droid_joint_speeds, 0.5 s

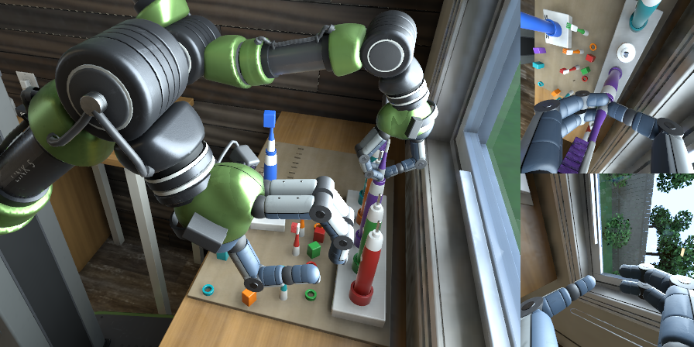R joints 10 -11 141 -1 -105 -3, 502 -299 341, 89 -15 -43, 43 -3 90, 29, tips 0 -24 129, 12 23 131, -12 23 131. L joints -19 28 78 -9 -77 -156, 634 29 199, -17 -7 -98, 98 7 -18, 0, tips 0 8 127, 12 -7 129, -12 -11 131. Torso joints 763. Base. Camera 446 -545 623, -4 80 -60, 100 5 1

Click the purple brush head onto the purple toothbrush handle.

[0.00, 0.00, 0.00, 0.00, 0.00, 0.00, 0.76, 0.000, 0.000, 0.000, 0.000, 0.000, 0.000, 0.000, 0.000, 0.000, 0.00, 0.00, -0.02, 0.00, 0.02, 0.00, 1.00, 0.000, 0.009, 0.006, 0.000, -0.004, 0.004, 0.000, -0.012, 0.008, 0.000, 0.000, 0.000, 0.000]
